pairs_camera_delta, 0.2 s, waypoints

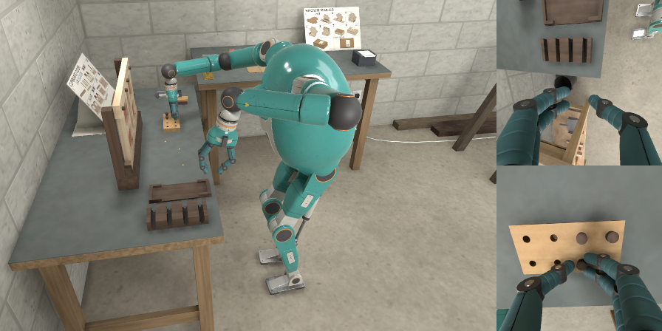R -369 -250 1941, 1 82 57, -20 -56 80, 12, tips 0 -15 145, 12 15 146, -12 13 147. L -107 8 1183, -28 82 50, 94 15 29, 27, tips 0 23 146, 12 -22 147, -12 -22 147. Base. Camera 1703, 1 -82 -57

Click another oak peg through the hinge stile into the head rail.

R: position x=+0 y=+0 z=+0 rotation rx=+0.0 ry=+0.0 rz=-0.1 grip=-6 thumb thumb_x=+0 thumb_y=+2 thumb_z=+1 index index_x=+0 index_y=-1 index_z=+0 middle middle_x=+0 middle_y=-3 middle_z=-1 | L: position x=+0 y=+0 z=+0 grip=+1 thumb thumb_x=+0 thumb_y=+1 thumb_z=+0 index index_x=+0 index_y=+0 index_z=+0 middle middle_x=+0 middle_y=+0 middle_z=+0 | base forward=+0 left=+0 turn_left=+0.0
